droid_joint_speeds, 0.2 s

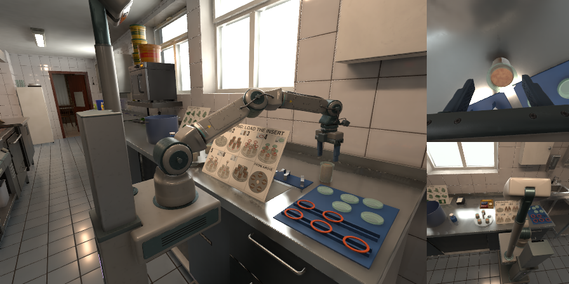R joints 7 60 -36 47 32 75 -13, 723 -242 121, 8 -2 -100, -35 -94 0, 76. Torso joints 564. Base. Camera -233 -610 429, 59 76 -25, 79 -62 -3

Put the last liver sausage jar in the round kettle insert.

[0.00, 0.00, 0.00, 0.01, 0.00, -0.01, 0.00, 0.31, 0.000, 0.000, 0.000, 0.00]
